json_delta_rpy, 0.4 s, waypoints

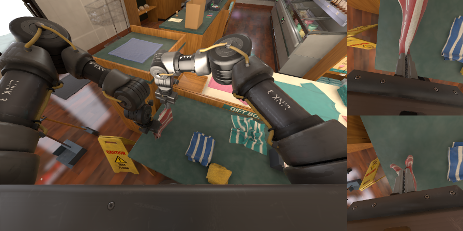R 565 35 977, 5 -2 -100, -42 -91 0, 2. L 410 106 976, 19 -9 -98, -42 -91 0, 2. Base. Head 0 54. Camera 123 0 1505, 58 0 -81, 0 -100 0

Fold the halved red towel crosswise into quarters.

{"right": {"position": {"x": -3.0, "y": -6.6, "z": -9.2}, "rotation": {"roll": 1.7, "pitch": -0.7, "yaw": 0.0}, "grip": 0.00}, "left": {"position": {"x": -2.8, "y": -6.3, "z": -9.2}, "rotation": {"roll": 0.1, "pitch": 0.1, "yaw": 0.0}, "grip": 0.00}, "base": {"forward": -0.2, "left": 0.0, "turn_left": 0.0}, "head": {"pan": -0.1, "tilt": -0.1}}
